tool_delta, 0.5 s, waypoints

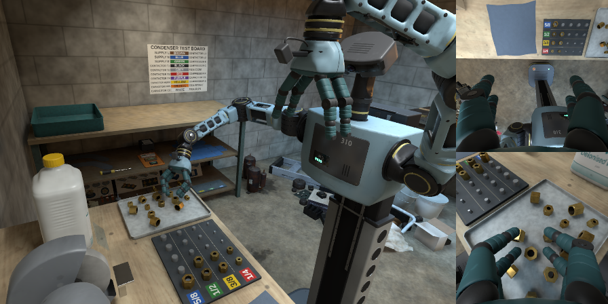R -174 525 864, -14 69 -71, -98 1 21, 36, tips 19 -26 131, 19 26 131, -19 26 131, -19 -26 131. L 152 129 478, 0 100 0, -52 0 86, 112, tips 19 66 131, 19 -66 131, -19 -66 131, -19 66 131. Base. Camera 581, 2 38 92, 100 -5 0

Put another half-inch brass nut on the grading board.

R488498512499500501490t500505500i500495500m500496500r500505500 L500500500500500500500 B500500500
